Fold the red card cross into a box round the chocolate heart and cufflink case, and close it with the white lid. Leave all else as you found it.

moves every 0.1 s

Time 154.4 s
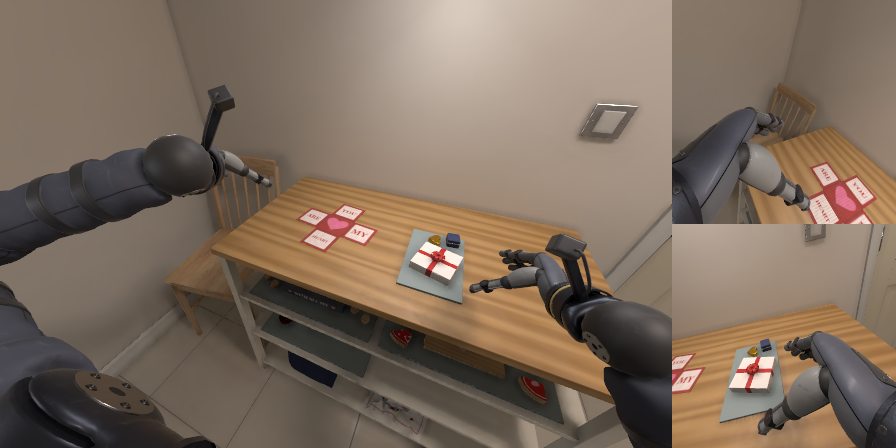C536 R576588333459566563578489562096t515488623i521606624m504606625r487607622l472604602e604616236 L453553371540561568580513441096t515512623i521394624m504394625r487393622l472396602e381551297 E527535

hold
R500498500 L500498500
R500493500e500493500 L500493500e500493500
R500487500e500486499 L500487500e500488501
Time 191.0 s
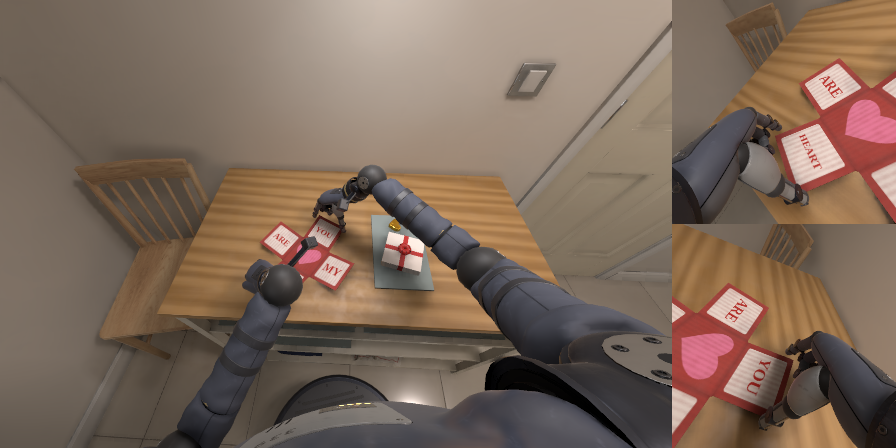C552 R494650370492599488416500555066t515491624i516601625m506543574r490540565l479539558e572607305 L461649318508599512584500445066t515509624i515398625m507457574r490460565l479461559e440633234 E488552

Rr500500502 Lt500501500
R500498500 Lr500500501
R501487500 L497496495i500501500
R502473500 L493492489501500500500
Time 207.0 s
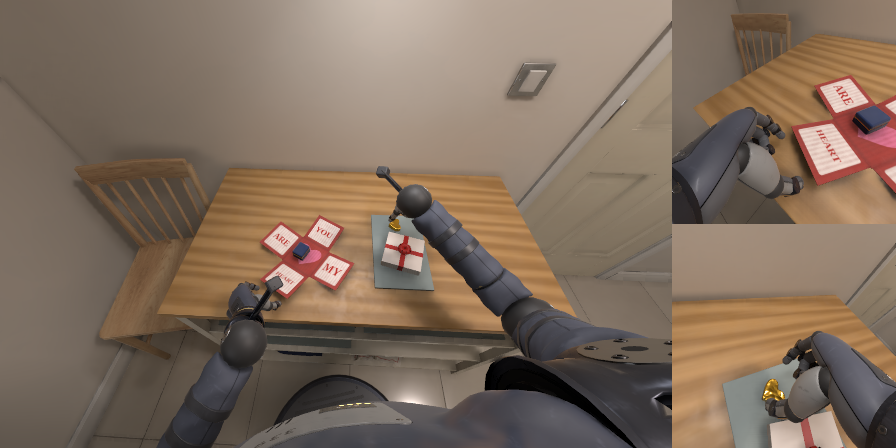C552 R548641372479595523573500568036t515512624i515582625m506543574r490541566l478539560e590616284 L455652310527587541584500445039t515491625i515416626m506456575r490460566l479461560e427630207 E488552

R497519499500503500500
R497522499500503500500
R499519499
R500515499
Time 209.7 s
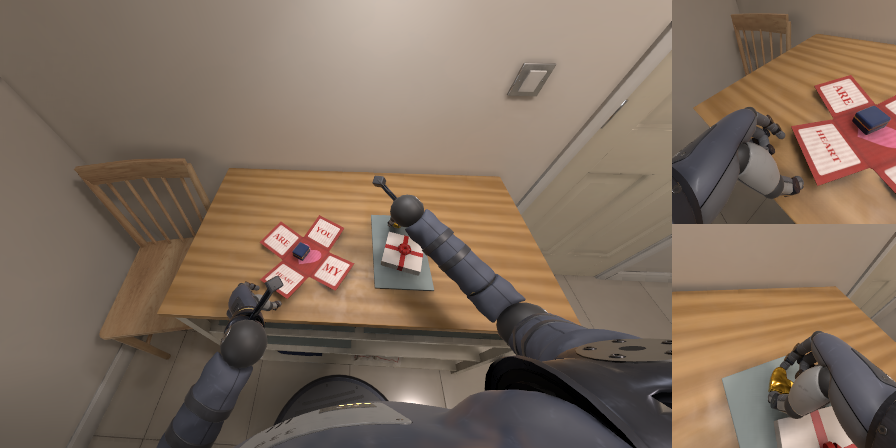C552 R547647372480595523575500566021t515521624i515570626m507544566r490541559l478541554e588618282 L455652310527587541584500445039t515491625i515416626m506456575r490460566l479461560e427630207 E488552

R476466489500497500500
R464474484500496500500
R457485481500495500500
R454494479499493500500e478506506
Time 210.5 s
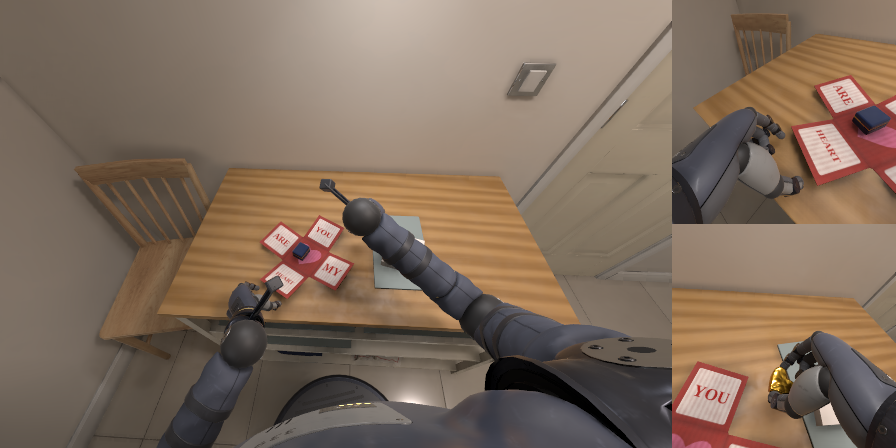C552 R512635355476595519563500578021t515521624i515570626m507544566r490541559l478541554e571622287 L455652310527587541584500445039t515491625i515416626m506456575r490460566l479461560e427630207 E488552

R453502479500491500500e474505501
R457506481500494500500e474505499
R461510482500496501500
R466514484
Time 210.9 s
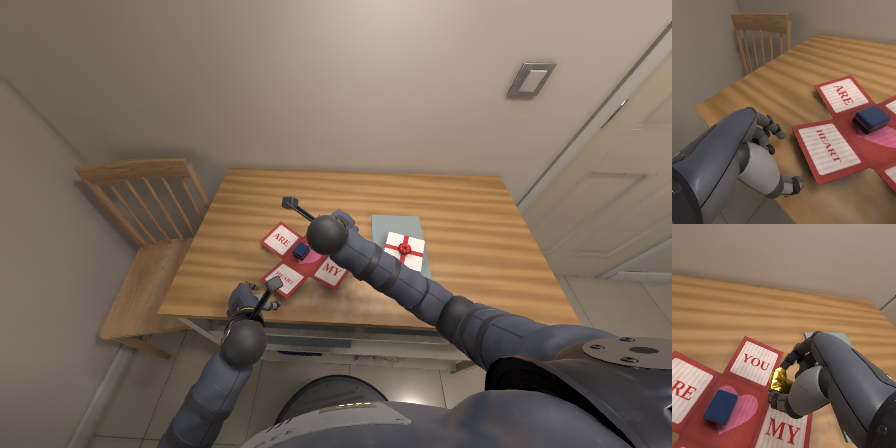C552 R493637346474595517555500583021t515521624i515570626m507544566r490541559l478541554e560624286 L455652310527587541584500445039t515491625i515416626m506456575r490460566l479461560e427630207 E488552

R472516487
R479514490
R484511492500499500500
R491507495
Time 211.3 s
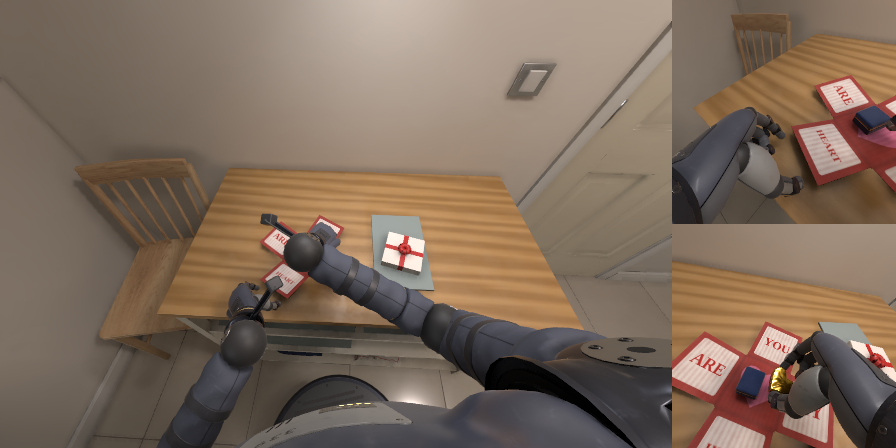C552 R483643341474595517554500584021t515521624i515570626m507544566r490541559l478541554e553625283 L456652310527587541584500445039t515491625i515416626m506456575r490460566l479461560e427630207 E488552

hold
R500500500
hold
R500501500
R500509501
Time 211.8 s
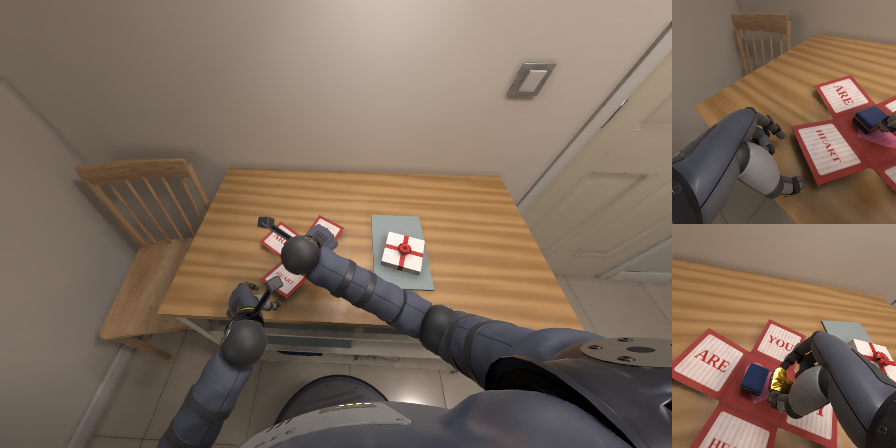C552 R482644341474595517554500584021t515521624i515570626m507544566r490541559l478541554e552626283 L455652310527587541584500445039t515491625i515416626m506456575r490460566l479461560e427630207 E488552

R499517501e503501498
R499519501e503501498
R500516500e503501497
R501513500
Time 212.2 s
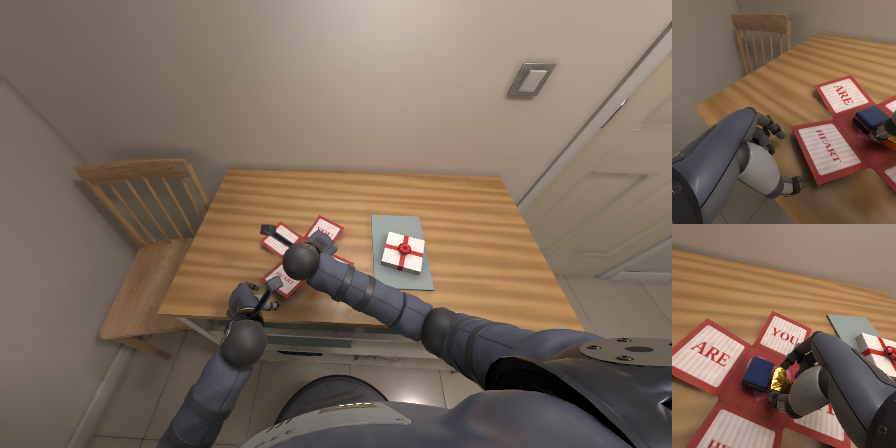C552 R482652341474595517554500584021t515521624i515570626m507544566r490541559l478541554e553626282 L455652310527587541584500445039t515491625i515416626m506456575r490460566l479461560e427630207 E488552

R500510500
hold
hold
R500500500
hold
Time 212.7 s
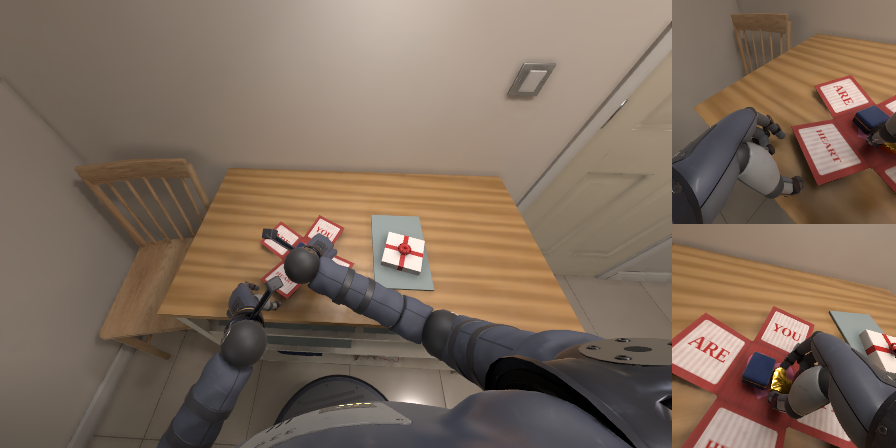C552 R482655341474595517554500584021t515521624i515570626m507544566r490541559l478541554e554627281 L455652310527587541584500445039t515491625i515416626m506456575r490460566l479461560e427630207 E488552

Rt500504499i500495499
Rt500501500i500498500
Rt500499500i500501500
Rt500498500i500502500
Rt500497500i500504500
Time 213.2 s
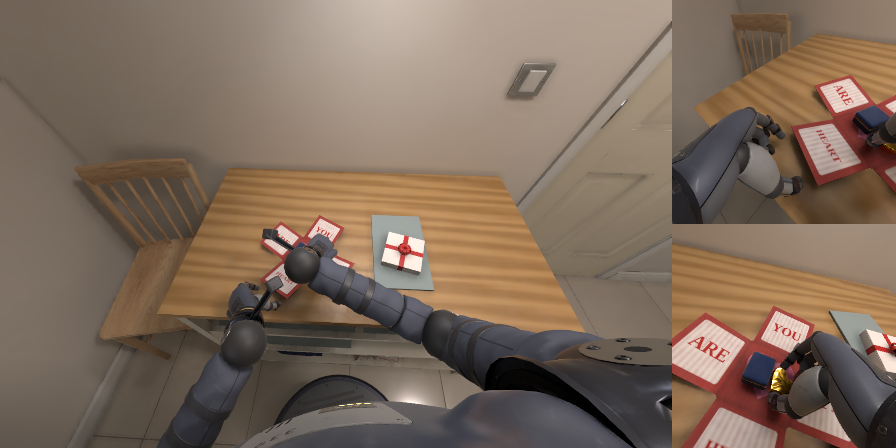C552 R482655341474595517554500584024t515519624i515572626m507544566r490541559l478541554e554627281 L455652310527587541584500445039t515491625i515416626m506456575r490460566l479461560e427630207 E488552

Rt500496500i500504500
Rt500495500i500507500m500499504r500500502l500499502
Rt500497500m500499505r500498503l500499504
Rm500500506r500498504
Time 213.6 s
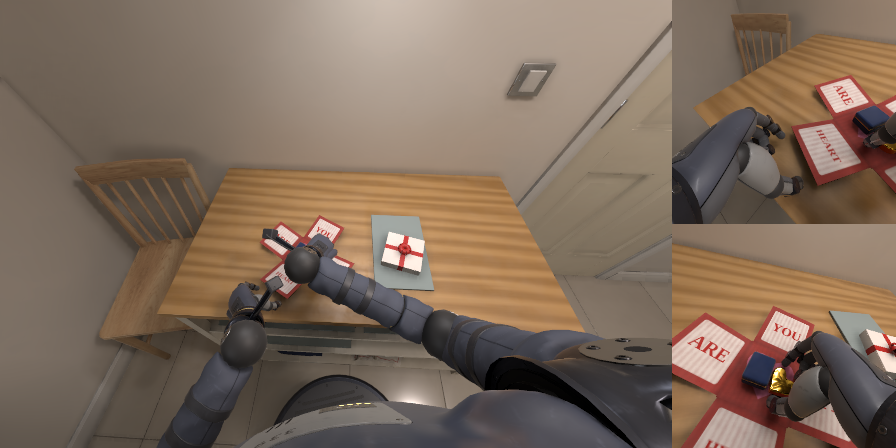C552 R482655341474595517554500584031t515515624i515578626m507544569r490541561l478540556e554627281 L455652310527587541584500445039t515491625i515416626m506456575r490460566l479461560e427630207 E488552

Rm500500504l501499503
Rr500500502l501500501
Rm500500502r500500502l501500501
Rl500500501
hold
Rr500501501
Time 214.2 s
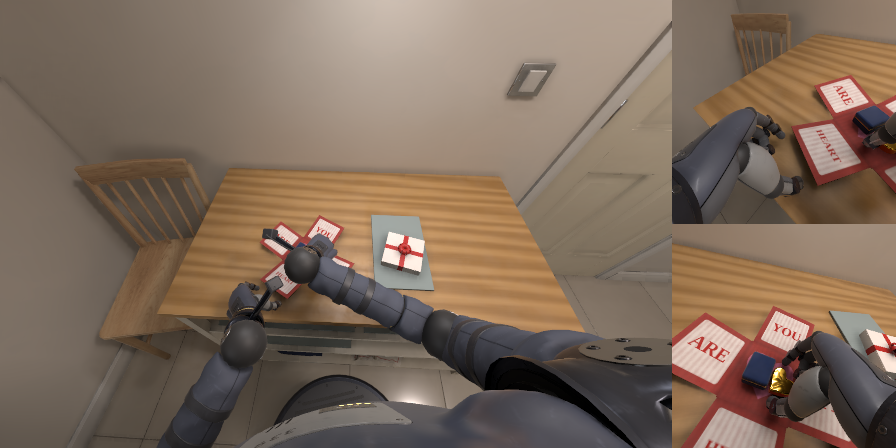C552 R482655341474595517554500584032t515514624i515579626m507544574r490539565l479539559e554627281 L455652310527587541584500445039t515491625i515416626m506456575r490460566l479461560e427630207 E488552

R501497500t500504500i500496500 Lt500497500i500504500
R504486499t501505500i501494499m500500499 Lt500496500
R507475499500499500500t500503500i500497500m499500500 Li500505500
R508479503500494500500 Lt500496500i500505500
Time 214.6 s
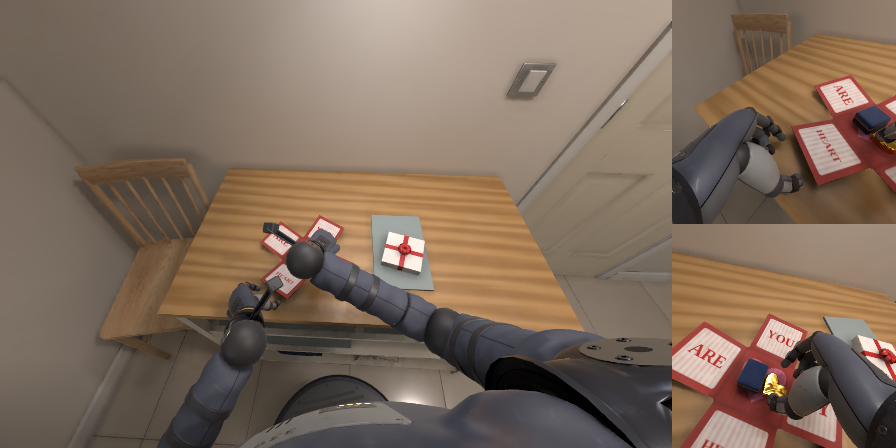C552 R484648341473595516553500585026t515518624i515575626m506544574r490540566l478539559e555626282 L456652310527587541584500445034t515487625i515420626m506456575r490460566l479461560e427630207 E488552

R507489509500488500500i500501500 Li500505500
R506496512500484500500 Lt500497500i500503500
R505498513500483500500e524492512 Lt500501500
R505499513499482500500 Lt500495499i500506499m500500499r500500499l500500499
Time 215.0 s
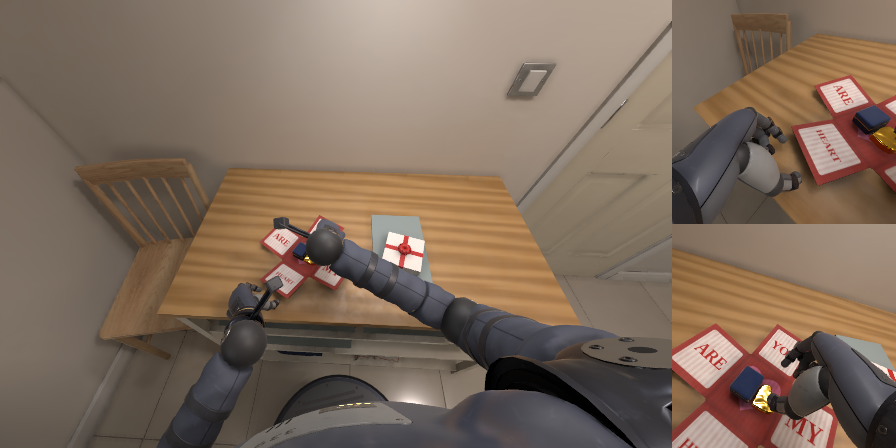C552 R486646345471595511534500594027t515518624i515576625m506544574r490540566l478539559e563624286 L455652310527587541584500445029t515485625i515424626m506456575r490460566l479461560e427630207 E488552

R506499514500482500500 Lt500497500i500501500m500500499l499500500
R506500515500482501500 Lt500495499i500504499
R506499516500482501500 Lt500500501i500497500m500500501
R506499516500482500500 Lt500501500m500500501r500500501l501500500
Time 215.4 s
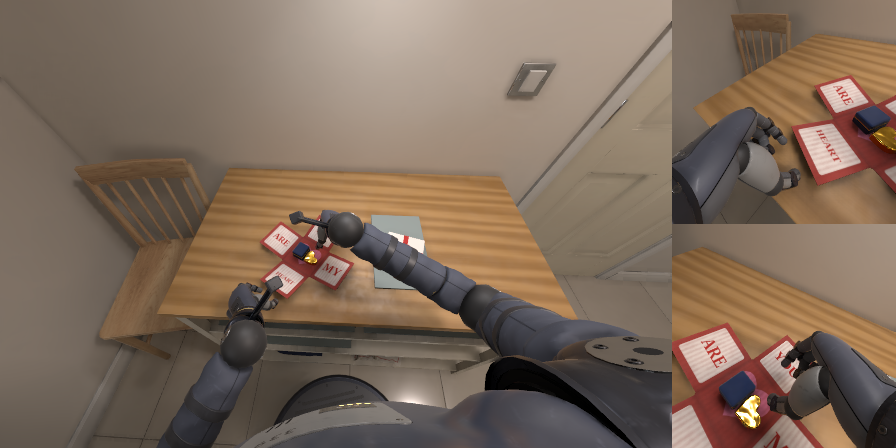C552 R489646353469595501503500600027t515518624i515576625m506544574r490540566l478539559e573619291 L455652310527587541584500445025t515482624i515426625m506456574r490460566l478461560e427630207 E488552

R506499515500482500500 Lt500501500l501500500
R506499515500482501500
R506499515500482501500
R506499515500482500500e514482515
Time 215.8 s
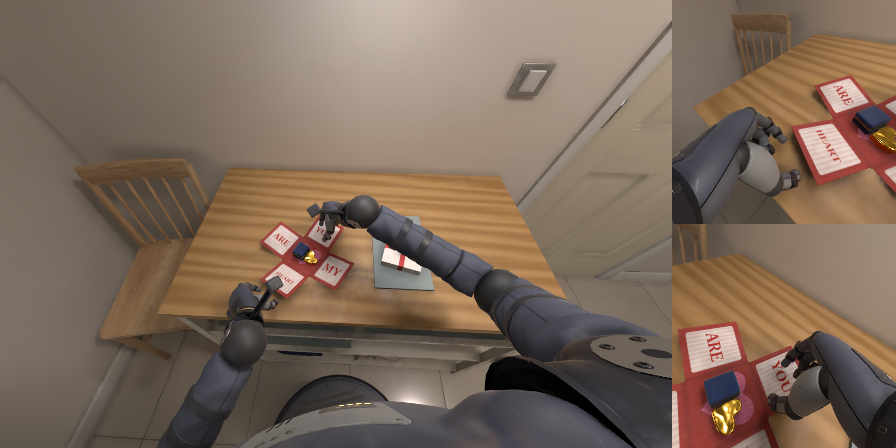C552 R491645359470595492476501597027t515518624i515576625m506544574r490540566l478539559e580613296 L455652310527587541584500445026t515482624i515424625m506456574r490460566l479461560e427630207 E488552

R505499515500482500500
R505499515500482501500
R505499515500482501500
R506499515500482500500
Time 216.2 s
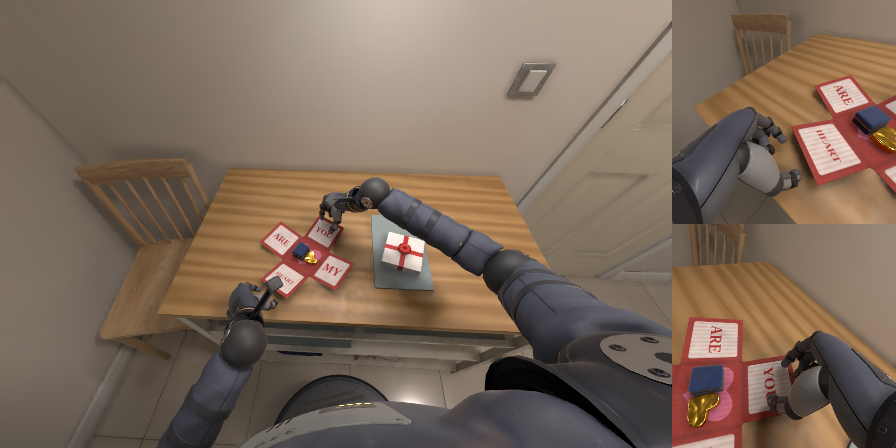C552 R494645365473595484450500587027t515518624i515576625m506544574r490540566l478539559e583605303 L455652310527587541584500445026t515482624i515424625m506456574r490460566l479461560e427630207 E488552

R505499514500482500500
R504500511500482500500
R503500510500482500500
R505504514500483500500
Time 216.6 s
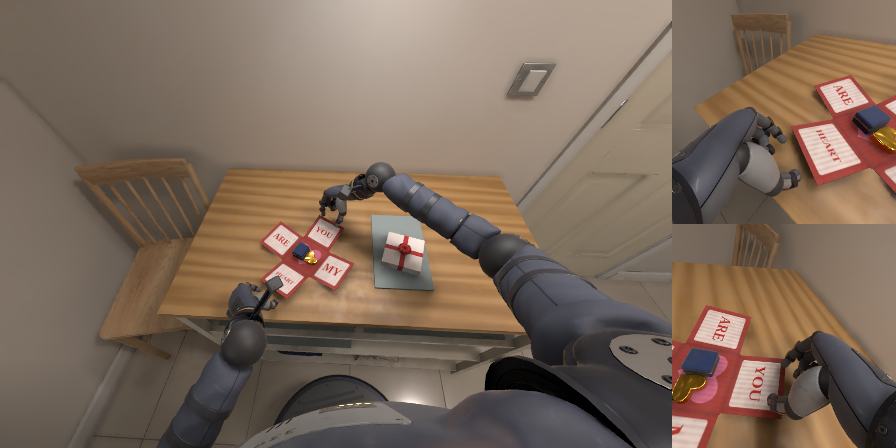C552 R496645371478595477429501570027t515518624i515576625m506544574r490540566l478539559e581600308 L455652310527587541584500445026t515482624i515424625m506456574r490460566l479461560e427630207 E488552

R508510518500485501500
R510516519500487501500
R509518515500488500500
R505512508501492500500
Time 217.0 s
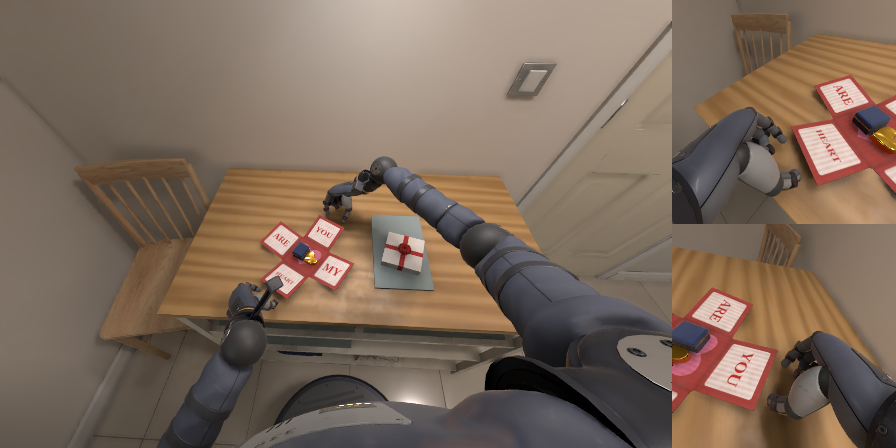C552 R499651377482594472417500556027t515518624i515576625m506544574r490540566l478539559e572598313 L455652310527587541584500445026t515482624i515424625m506456574r490460566l479461560e427630207 E488552

hold
hold
hold
R500504499498500500500t500497500i500503500 L501504500501500499500t500503500i500497500
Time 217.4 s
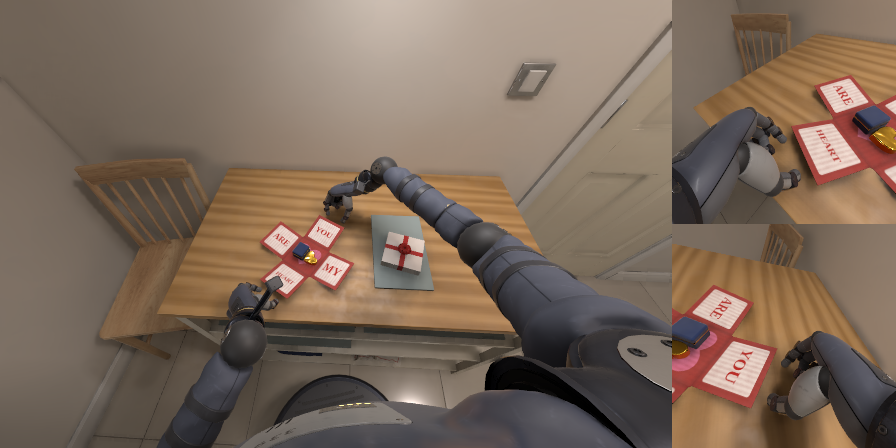C552 R500652378482595473416500554027t515518624i515576625m506544574r490540566l478539559e571598313 L456652310527587541584500445026t515482624i515424625m506456574r490460566l479461560e427630207 E488552

R499507498497500501500 L502507501502500498500
R499507498497500502500 L502508501503499498500i500498500
R499506497498500502500 L502506501503499498500
R498504495499500501500 L504503503
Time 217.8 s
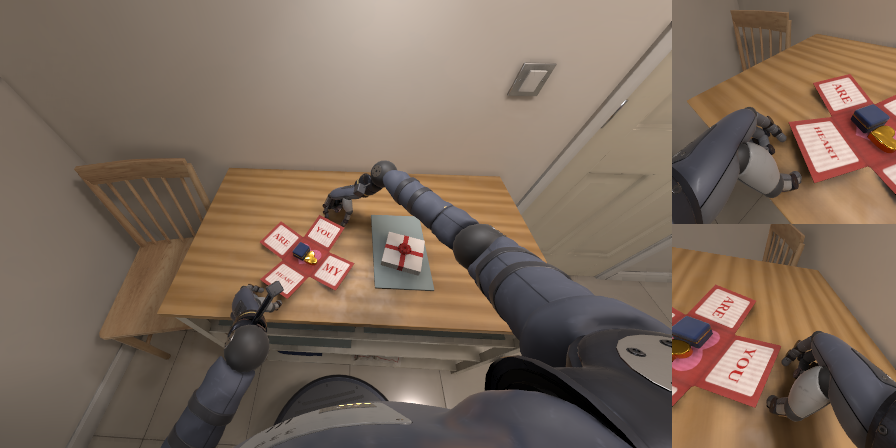C552 R499655376480593469416500554031t515515624i515578625m506544574r490540566l478539559e569599313 L457655311529585544584500446030t515485624i515422625m506456574r490460566l479461560e427630205 E488552

R496501493 L505501507
R495499493 L505500508
R496499493 L505499507
R497495495499500500500 L504496505
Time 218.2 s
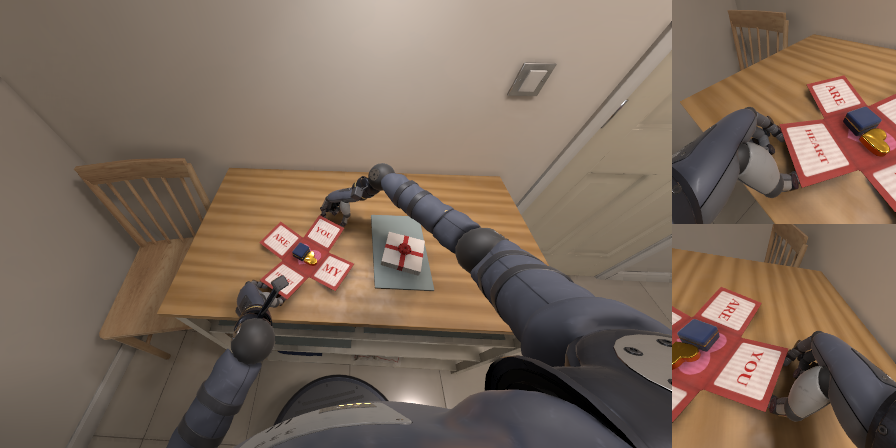C552 R497655374480593469416500554031t515515624i515578625m506544574r490540566l478539559e571600312 L459655314529585544584500446030t515485624i515422625m506456574r490460566l479461560e430631208 E488552

R498491496499500501500 L503491504
R497487495498500502500 L503486505502500499500e500501508
R495485492496500502500 L505484507502500499500
R493483490496500502500 L507483511502500499500
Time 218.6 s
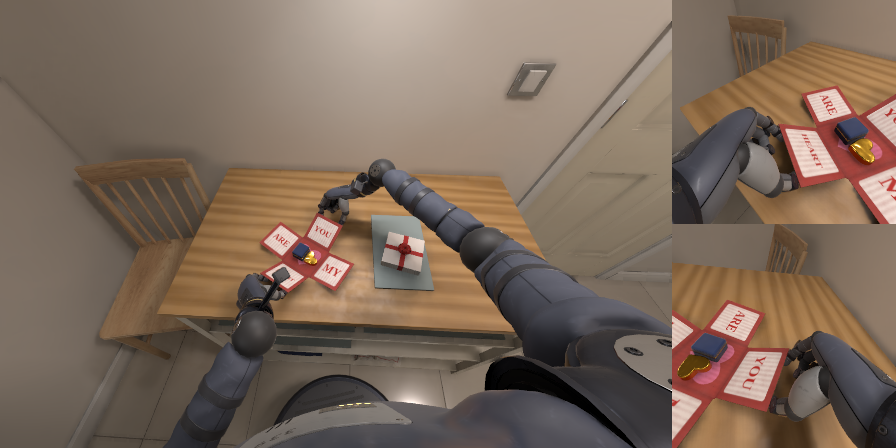C552 R496650371478591466416500554031t515515624i515579625m506544574r490540566l478539559e572600312 L460650316530584546584500446030t515485624i515422625m506456574r490460566l479461560e431632211 E488552

R491483487495500503500 L509483514503500498500
R489485483494500504500 L511485516503501497500e501502520
R487487481494500504500i499499500 L512486518503501498500e493501526
R487491481495500504500 L511490518504500498500i500500501e492500527
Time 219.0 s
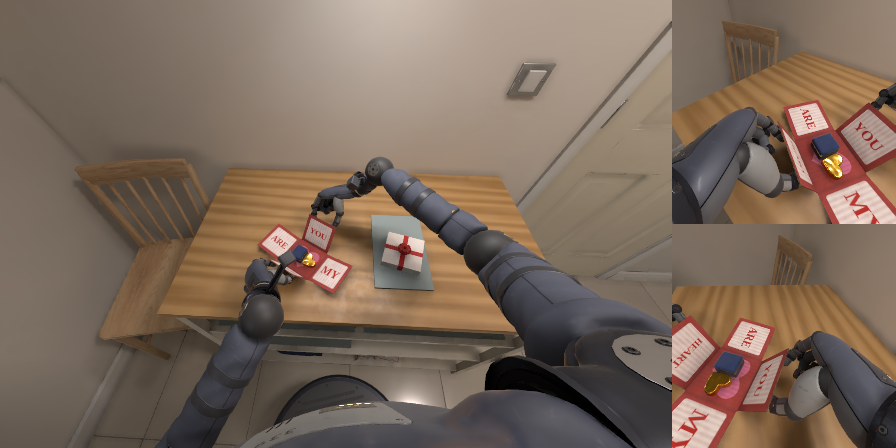C552 R490642363473587458416500555031t515515624i515578625m506544574r490540566l478539559e574601311 L465642325533580550584500445030t515485624i515422625m506456574r490460566l479461560e432633220 E488552

R488494482495499504500e503503497 L511494518504500498500e493499525
R489497482494499503500 L511497517503500498500e498499520
R489499484495500503500i501500500 L511499517503500497500i500500499e498498518
R490503485495500503500 L511502515503500497500i500500499e495497518
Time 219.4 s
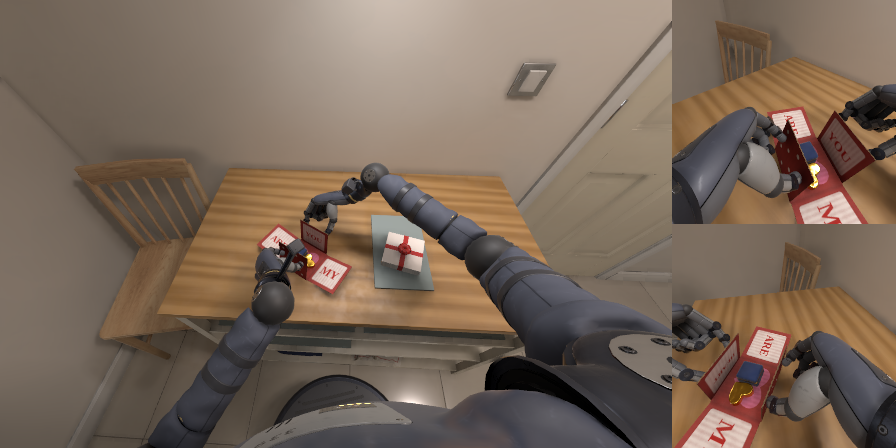C552 R486641356469582452416500554031t515515624i515578625m506544574r490540566l478539559e575602309 L470641331535577554584500446030t515485624i515422626m506456574r490460566l479461560e430632230 E488552

R491504486495500503500 L509504514503500498500e498498513
R492505488497500502500 L507505511502500499500e506501506
R494504492 L505504508e510502501
R497503495 L503502504e507501500
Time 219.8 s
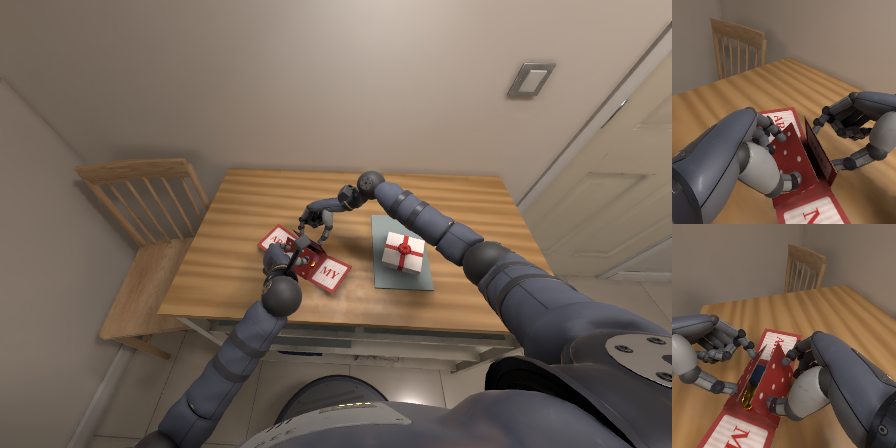C552 R482643351467579448416500554031t515515624i515578625m506544574r490540566l478539559e574605307 L473643337536574556584500446031t515485624i515422625m506456574r490460566l479461560e431632233 E488552

R500501499 Le502501499
R502500503i499500500 L498500497
R505500507 L495499493
R507499511 L493499488
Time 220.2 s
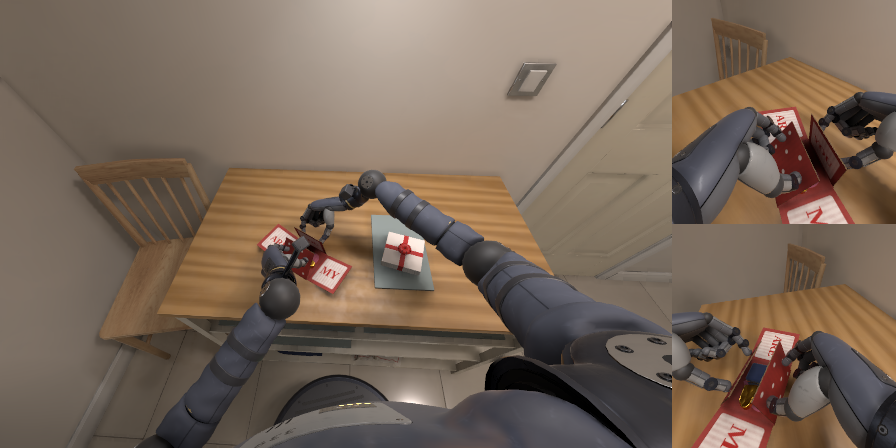C552 R484643353467579448416500554031t515515624i515578625m506544574r490540566l478539559e574605307 L472643335536575556584500446031t515485624i515422625m506456574r490460566l479461560e431632232 E488552

R509499514 L491499485
R510499516 L489499484
R512499517 L488500483
R512498518 L488499483
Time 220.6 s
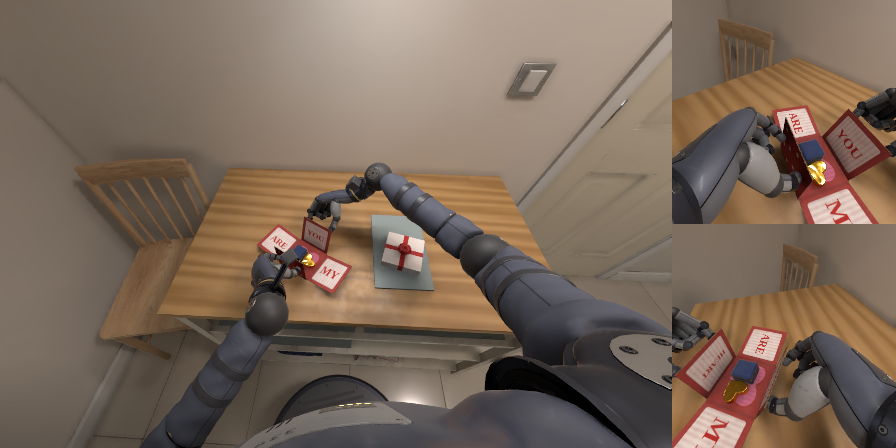C552 R489642360467579448416500554031t515515624i515579625m506544574r490540566l478539559e573602309 L467643327536575556584500446031t515485624i515422625m506456574r490460566l479461560e427632225 E488552

R512498518 L488498482
R512499518 L488499482e484495483
R511499516 L489499484
R506499510 L494500490
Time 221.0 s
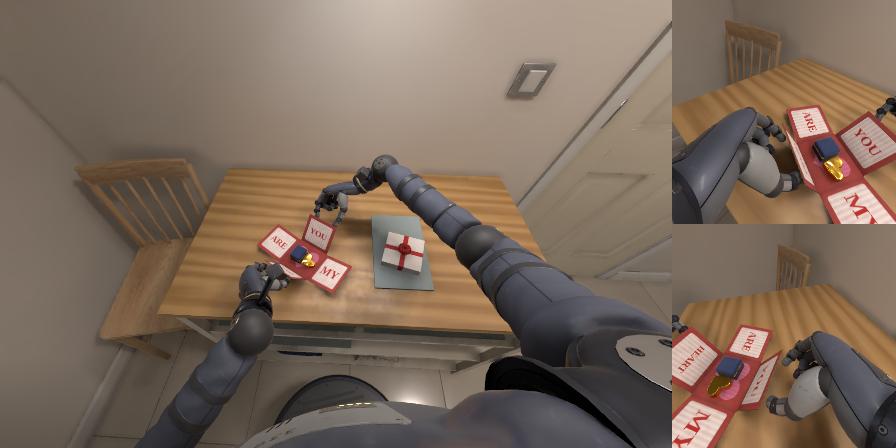C552 R493642367467579448416500554031t515515624i515579625m506544574r490540566l478539559e570599313 L463642320536574556584500446031t515485624i515422625m506456574r490460566l479461560e421630217 E488552

hold
L500500500
hold
R503501500501500500500t500503500i500497500 L498500499499500501500t500497500i500503500
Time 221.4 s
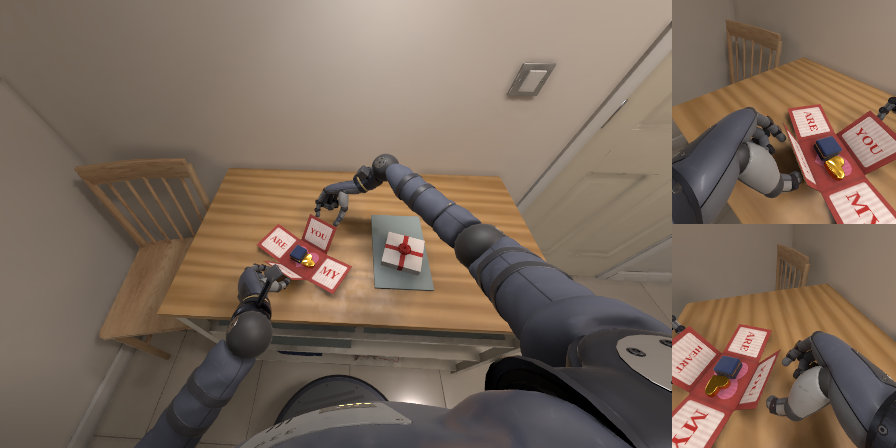C552 R493642367467579448416500554031t515515624i515578625m506544574r490540566l478539559e570599313 L462642320536575556584500446030t515485624i515422625m506456574r490460566l479461560e420630216 E488552

R513505500506500496500t501505500i501495500m501500499 L487503494495500504500t500495500i500504500m500500499r500500499
R522509499510501493500t500502500i500498500m501500500 L477507490491501507500t500498500i500502500m499500500
R522508495509506493500t501506499i501494499m500500499 L473507494489504507500t500495500i500505500m500500499e477492505
R517504491506511495500t500499500i500501500m500500501 L475504501490507507500t500501500i500500501m500500501e473490511
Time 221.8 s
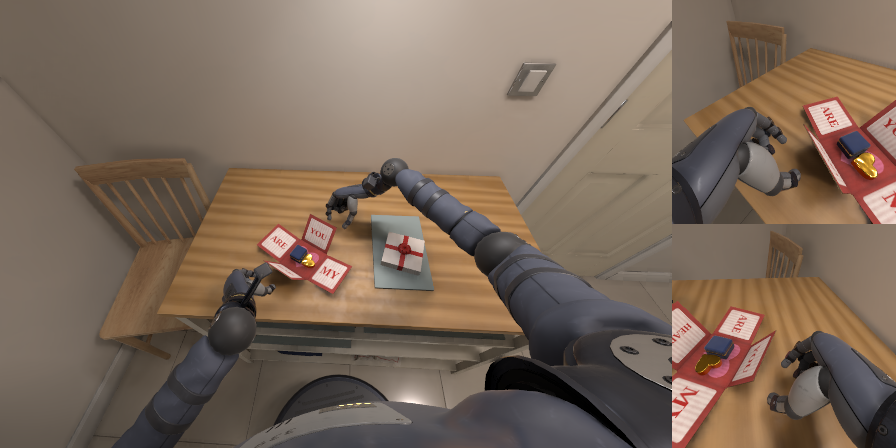C552 R502645367472587460419501559024t515520624i515573625m506544574r490540566l478539559e579600309 L452645317531584544582500442024t515480624i515426625m506456574r490460566l479461560e414628217 E488552

R512501488503515496500t500499500i500501500 L481502506494512506500t500501500i500499500e471487511
R511500486502517497500 L487501509497516504500i500498500
R511499484502517498500 L489499512498517503500
R512499484501517498500 L489498515498518503500
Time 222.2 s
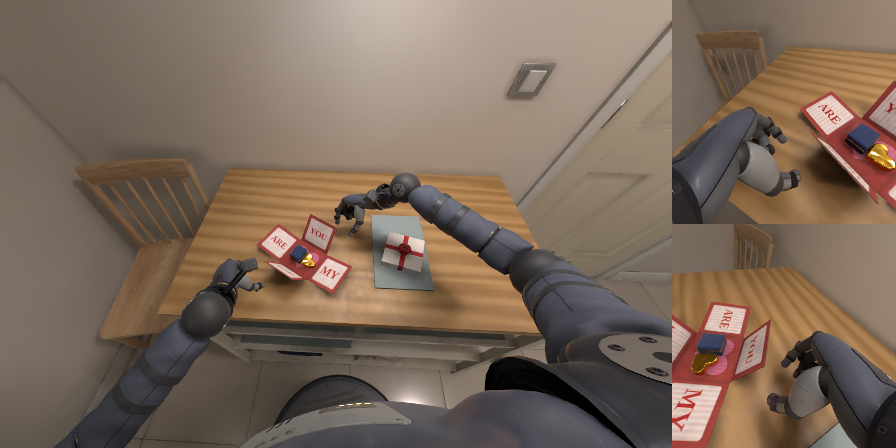C552 R507645361467590472437501578026t515518624i515575625m506544575r490540566l478539559e593601301 L447645321534588532566501425026t515482624i515424625m506456575r490460566l479461560e401621222 E488552

R512499484501518498500e525497482 L488498516498518503500m500500499
R511499484501518498500 L487499516498517503500
R510499482501517498500 L488499517498517503500
R509499481501517498500 L489499518498518503500
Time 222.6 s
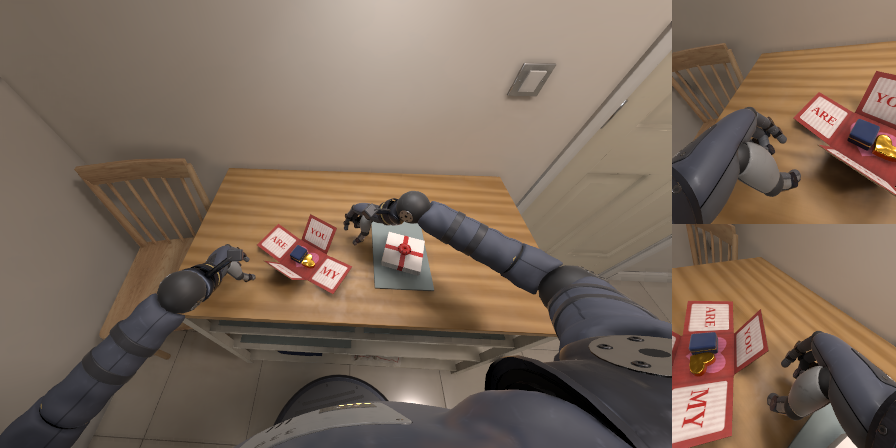C552 R511645355464591481457501590027t515518624i515575625m506544575r490540566l478539559e603601292 L442645327537591520546501411026t515482624i515424625m506456574r490460566l479461560e390613228 E488552

R508500481501518498500 L491499519498518503500
R507500481501518498500 L493500519498518502500
R504501481501517499500 L495500520499518502500
R502501481501517501500 L496500520499518502500
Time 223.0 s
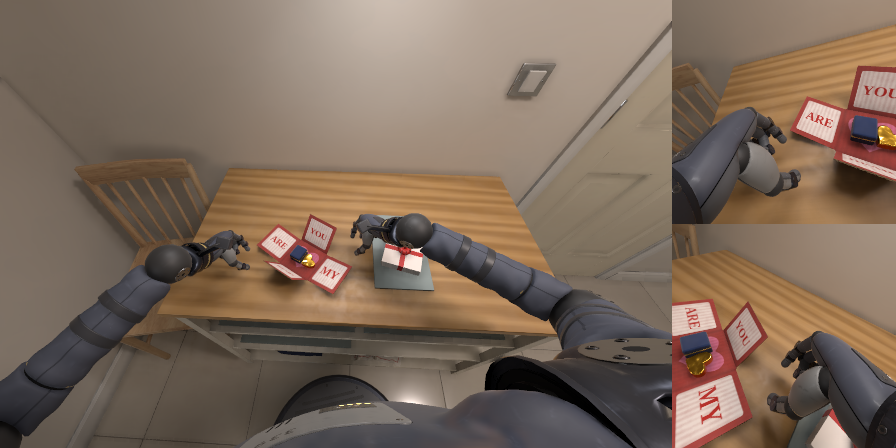C552 R514645346462592494485500599027t515518624i515575625m506544575r490540566l478539559e606606283 L439645336537593506516500401026t515482624i515424625m506456574r490460566l479461560e384606238 E488552

R501501480501518502500 L498500520500518502500
R499501479501518503500 L501500521500518501500r500500501
R497502477500517503500 L503501523500518501500
R497502476500517503500e488518478 L504501525501518501500
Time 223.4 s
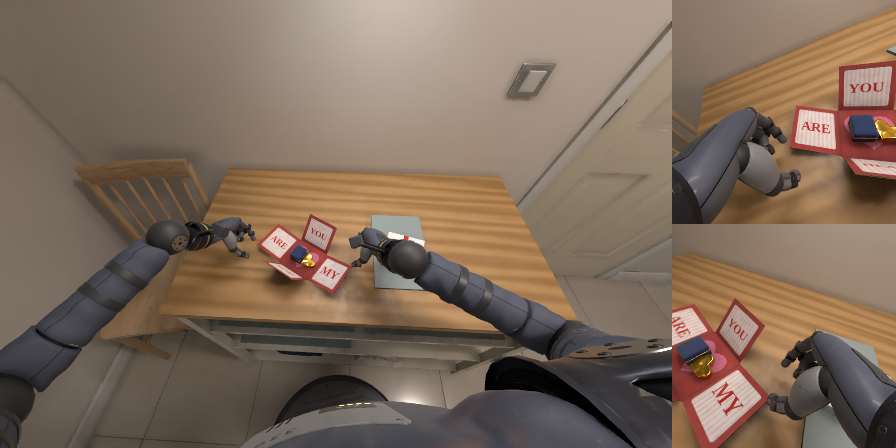C552 R514645337458591506512499599027t515518624i515575625m506544575r490540566l478539559e603614272 L439646346535594496489500401026t515482624i515424625m506456574r490460566l479461560e384601249 E488552

R496502475500517502500e485519477 L504501525501518501500
R496502475500517502500e482520475 L504501525500518501500
R496502475501518502500e480519474 L504501525500518501500
R496502476501518502500 L505502524501518502500
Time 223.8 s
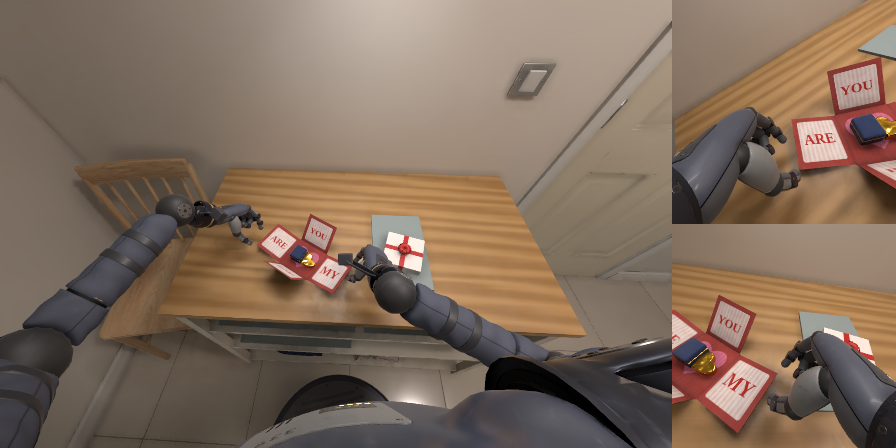C552 R512646327458589517535499594027t515518624i515575625m506544575r490540566l478539559e595622261 L440646355532594488465500406026t515482624i515424625m506456574r490460566l479461560e390599263 E488552

R496502479500517503500 L505501522501518502500
R496504482500515503500 L504503518501516501500
R496512488501509501500 L504511511501510501500
R496519494 L504519505
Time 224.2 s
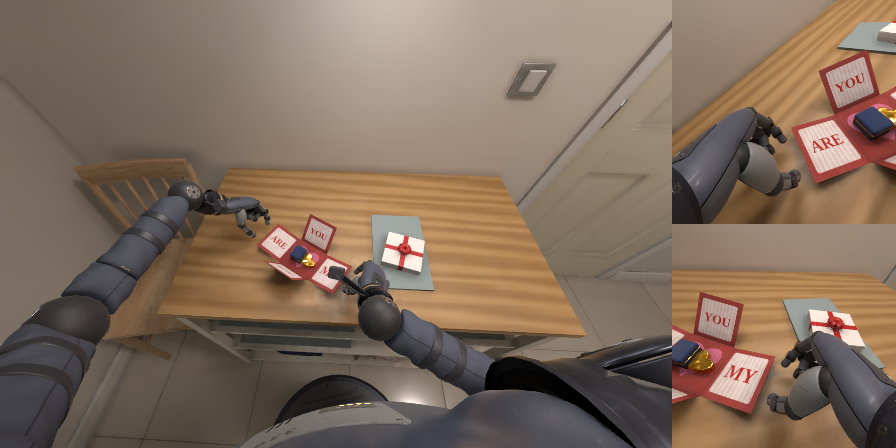C552 R511650320459587527555500584027t515518624i515575625m506544575r490540566l478539559e587627251 L442650363527595482445500416026t515482624i515424625m506456574r490460566l479461560e399597275 E488552

R497514498 L502514502
R499505499
hold
hold
R500503501500500501500t500497500i500503500 L500503500499500498500t500503500i500497500
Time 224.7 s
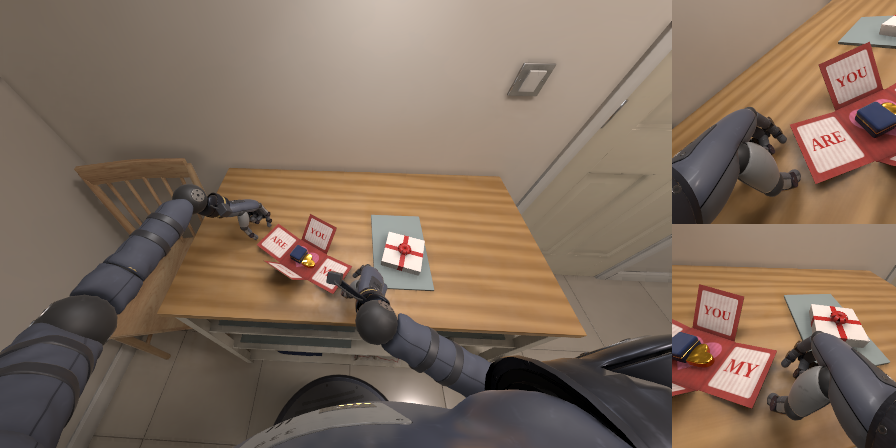C552 R510652319459587527554500584027t515518624i515575625m506544575r490540566l478539559e587627250 L443652363527595482445500416026t515482624i515424625m506456574r490460566l479461560e401598276 E488552

R500507502501500503500 L500507500498499497500
R500508501502500503500e507497499 L500508500498499497500t500502500i500498500
R499506501502499503500 L500506500499500498500
R496503503 L503503498499500499500
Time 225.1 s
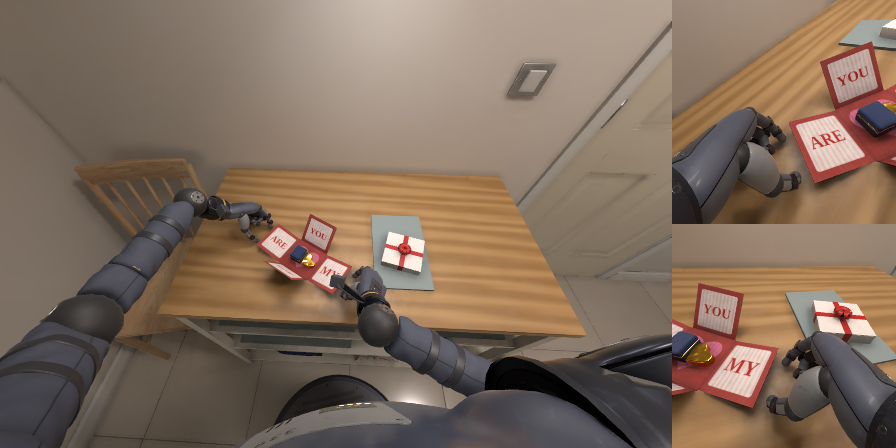C552 R510655320456585528554500584031t515515624i515578625m506544575r490540566l478539559e589626250 L443655363531593480446500416030t515485624i515422625m506456574r490460566l479461560e403599276 E488552

R494501505 L506501496
R492500505 L507501495
R493500505 L506500495
R494498504 L505496496
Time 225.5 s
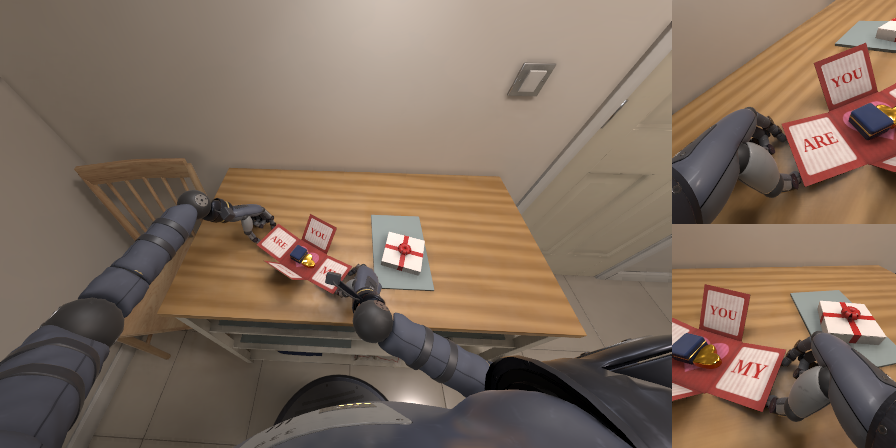C552 R507655322455585528554500584031t515515624i515578625m506544575r490540566l478539559e586628251 L445655362531593480446500416030t515485624i515422625m506456574r490460566l479461560e403600275 E488552

R494495504 L504492497
R494490504501500501500 L505488497499500498500e494495499
R493485504 L507485496498500496500
R490482506501500502500 L510483494497500496500
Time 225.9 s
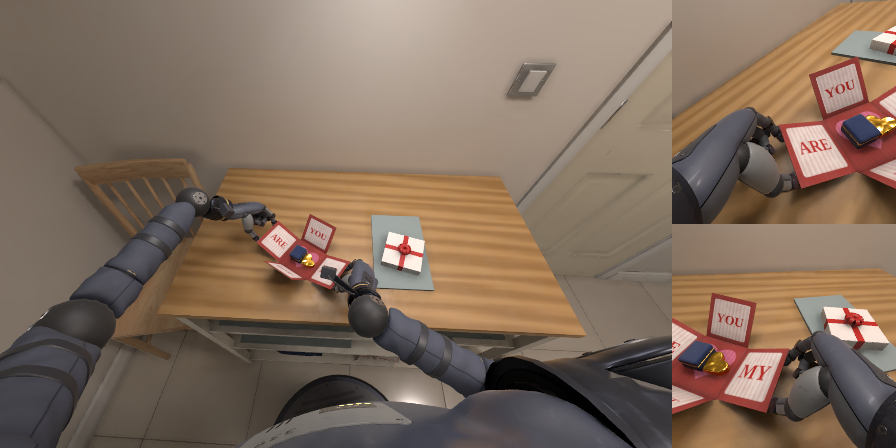C552 R504651324455584529554500584031t515515624i515578625m506544575r490540566l478539559e583629253 L448650360534592479446500416030t514485624i515422625m506456574r490460566l479461560e400599274 E488552

R488481508502500503500 L512483492497500496500t501500500
R485483510502500503500 L516484489497500495500
R482485511502500503500e483504513 L519487487496500494500
R482489512502500504500e484503513 L519490488496500494500
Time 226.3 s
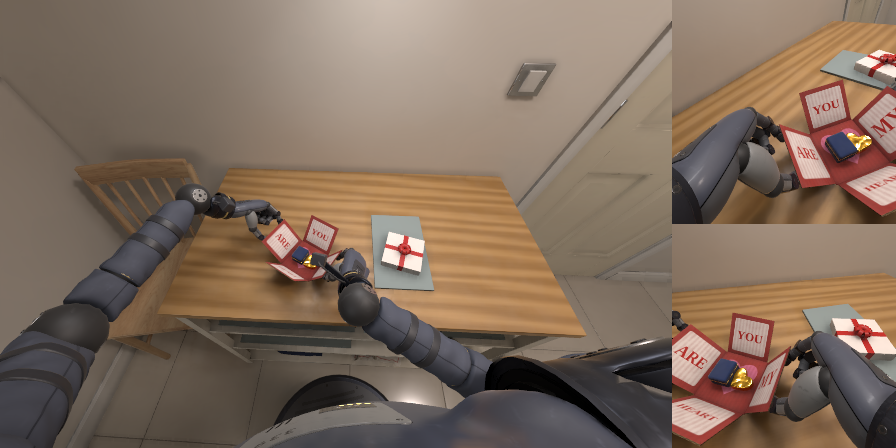C552 R497644328451581531554500584031t515515624i515579625m506544575r490540566l478539559e576631257 L455643355540588474446500416030t515485624i515422625m506456574r490460566l479461560e399599273 E488552

R483492512502500504500e485502510 L517493489496500494500
R483495511503500503500e485502508 L516496489496501495500
R483498510503500503500 L516499489497501495500
R484501510502500503500 L515501490497500495500
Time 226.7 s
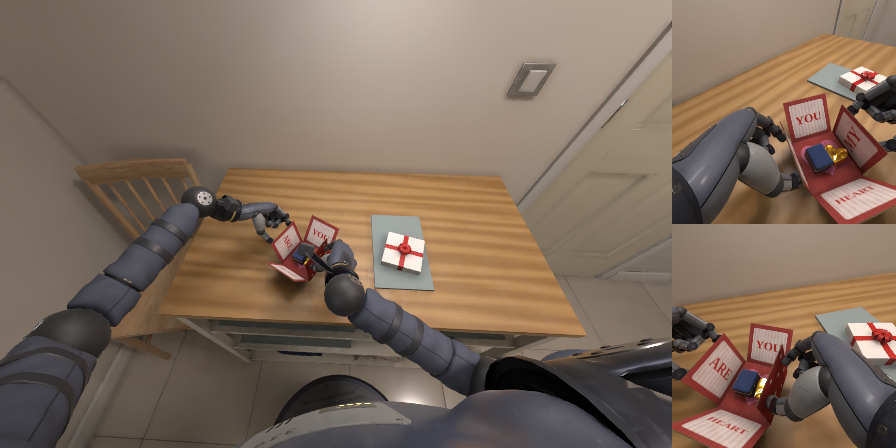C552 R489641333447577534554500584031t515515624i515579625m506544575r490540566l478539559e570631261 L463641350547583469446500416030t515485624i515422625m506456574r490460566l479461560e399601271 E488552

R486503509502500503500 L514503492497500496500
R489504507501500503500 L511504493498500497500
R493503505501500502500 L508504495499500497500
R496502503 L504502497
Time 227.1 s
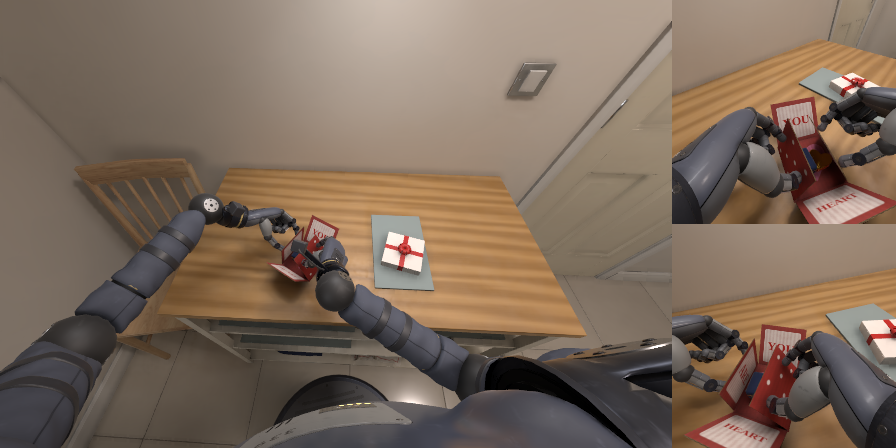C552 R484642336444575536554500584031t515515624i515579625m506544575r490540566l478539559e566632262 L468642347552579467446500416030t515485624i515422625m506456574r490460566l479461560e401604269 E488552

R499501500
R503500498 L497500502
R507499496 L493500504
R510499493 L490499507
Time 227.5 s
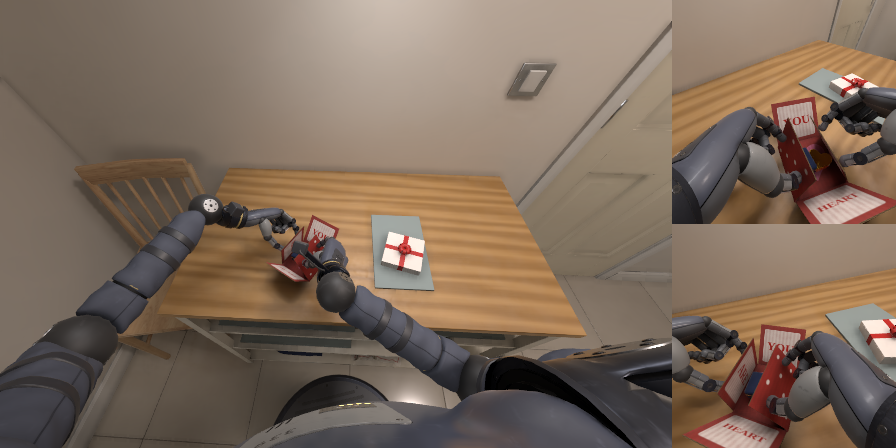C552 R485642336444574536554500584031t515515624i515579625m506544575r490540566l478539559e567632261 L467642348552579467446500416030t515485624i515422625m506456574r490460566l479461560e401604270 E488552

R513500491 L487499509
R516500490e518497493 L485498510
R516499489e519497493 L484498511
R516499489 L484499511
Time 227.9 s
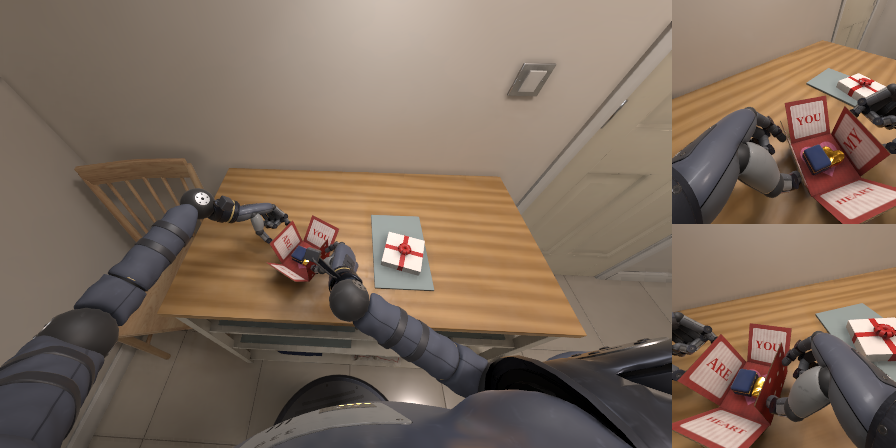C552 R492642331444574536554500584031t515515624i515579625m506544575r490540566l478539559e574631258 L460642352552579467446500416030t515485624i515422625m506456574r490460566l479461560e401602272 E488552

R517499489 L483499511
R517499489 L483498511
R515499490 L485499510
R509499494 L491499506
